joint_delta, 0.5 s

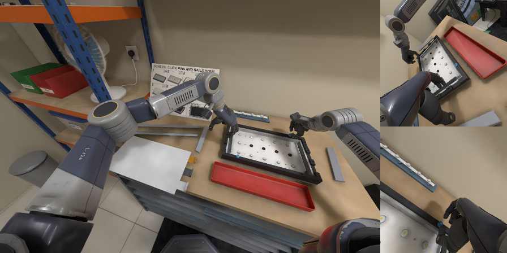R joints 80 82 -82 80 65 -58 23, 538 -522 55, 7 -3 -100, 94 -35 7, 9, tips 17 30 107, 18 64 108, 6 44 73, -10 42 62, -22 40 58. L joints -8 95 -84 50 107 -75 -54, 514 -154 109, 19 12 -98, 29 94 17, 70, tips 14 -4 125, 23 -89 125, 6 -89 125, -10 -40 66, -22 -39 60. Torso joints 492. Base. Camera 117 -5 512, 73 -2 -68, -3 -100 0

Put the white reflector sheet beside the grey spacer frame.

R516533553459667440247534t498475517i498525516m500500502r500499503l500499502 L469499497457495491483500t500500500i500500500m500500500r500500500l500500500 B500500500
